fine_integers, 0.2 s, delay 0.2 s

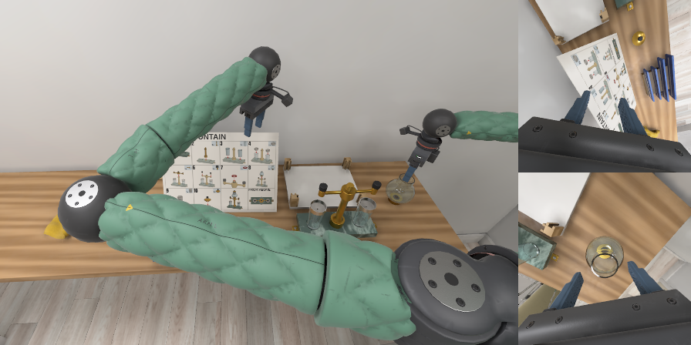R 644 -31 161, 0 0 -100, 80 -60 0, 80. L 612 542 333, 7 13 -99, -87 49 0, 51. Base. Camera -89 486 816, 72 3 -69, 7 -100 2
64389,-3074,16063,28110,14017,-32,8034,61199,54183,33262,-15307,26004,1147,5125,0,0,0

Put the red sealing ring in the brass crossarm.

64387,-3068,16056,28112,14018,-39,8034,63668,64522,33770,-11561,27564,996,5125,4,1,0
